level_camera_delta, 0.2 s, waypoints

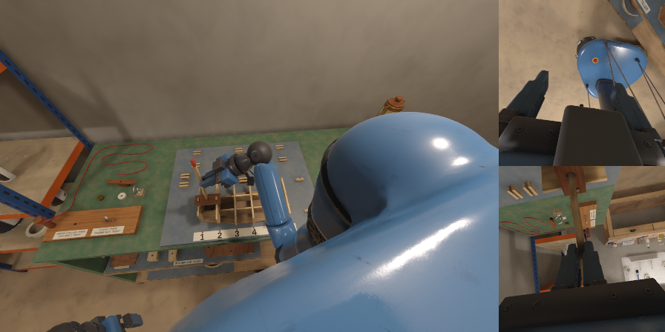R -152 551 349, -82 57 -8, 10 1 -100, 11. L -370 728 -57, 0 100 0, 79 0 62, 94. Base. Head -38 53. Camera 1682, 0 80 60, 100 0 0

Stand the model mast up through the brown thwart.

R500532500500500500489 L500500500 B500500500
